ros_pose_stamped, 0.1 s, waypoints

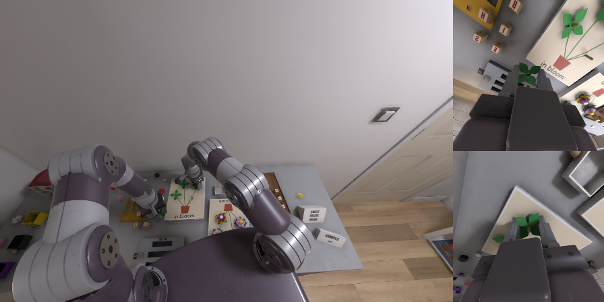R 496 6 39, -2 0 -100, -86 -51 1, 41. L 364 195 115, 0 0 -100, 17 -99 0, 39. Base. Head -17 50. Camera 17 -21 872, 62 -19 -76, -30 -96 0
right_pose: {position: {x: 0.4956, y: 0.0059, z: 0.0386}, orientation: {x: 0.870, y: -0.493, z: -0.007, w: 0.005}}
right_gripper: {position: 0.0415}
left_pose: {position: {x: 0.3636, y: 0.1946, z: 0.1148}, orientation: {x: -0.996, y: -0.085, z: -0.001, w: 0.001}}
left_gripper: {position: 0.0394}
base: {forward: 0.0000, left: 0.0000, turn_left: 0.000}
head: {pan: -0.300, tilt: 0.869}

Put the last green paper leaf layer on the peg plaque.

right_pose: {position: {x: 0.4953, y: 0.0059, z: 0.0377}, orientation: {x: 0.870, y: -0.493, z: -0.006, w: 0.005}}
right_gripper: {position: 0.0535}
left_pose: {position: {x: 0.3638, y: 0.1946, z: 0.1145}, orientation: {x: -0.996, y: -0.085, z: -0.001, w: 0.001}}
left_gripper: {position: 0.0387}
base: {forward: 0.0000, left: -0.0002, turn_left: 0.000}
head: {pan: -0.298, tilt: 0.869}
